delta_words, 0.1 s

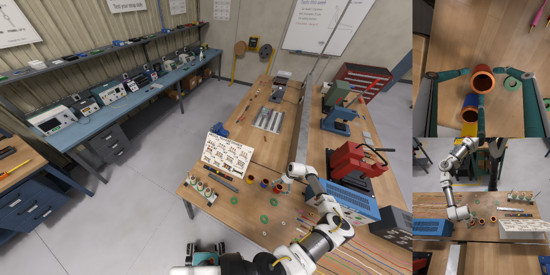R 578 1084 463, 0 100 0, -63 0 -78, 66, tips 0 -39 199, 34 20 199, -34 20 199. Base. Camera 1137, 0 73 68, 100 1 0

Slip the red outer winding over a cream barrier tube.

R right 0 close 10t500502500i497498500m503498500 B500500500
